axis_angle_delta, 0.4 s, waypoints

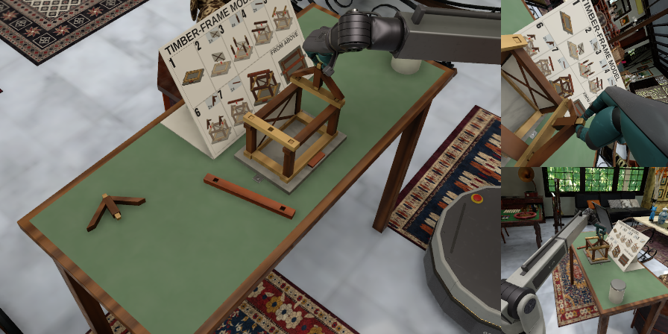R 773 361 247, -11 -37 -92, 96 -27 -1, 0, tips 15 40 121, 16 61 122, 7 33 74, -8 30 67, -17 30 60. Base. Camera 469 1438 1188, 27 -57 -78, -90 -43 0

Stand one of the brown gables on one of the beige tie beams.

position: 0.0 0.1 -1.6; rotation: -0.08 0.08 -0.99 5.5; thumb: 0.3 1.7 -0.9; index: 0.3 -1.9 -0.6; middle: 0.0 0.0 -0.3; ring: 0.0 -0.1 -0.3; little: 0.1 0.1 -0.1
base: 0.0 0.0 0.0
